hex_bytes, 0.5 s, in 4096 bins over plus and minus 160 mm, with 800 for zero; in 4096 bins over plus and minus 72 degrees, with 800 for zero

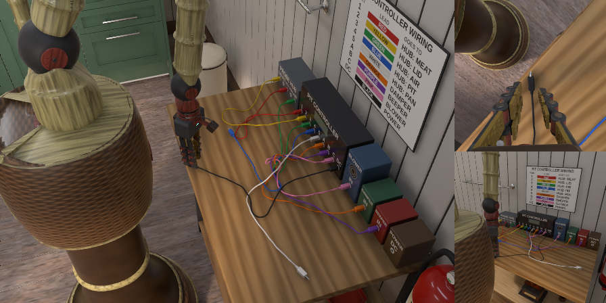R -131 1038 1004, 0 100 0, 48 0 88, 28. Base. Camera 1088, -2 71 70, 100 3 0

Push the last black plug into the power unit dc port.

7E98188F78057F47E3FFF800800800
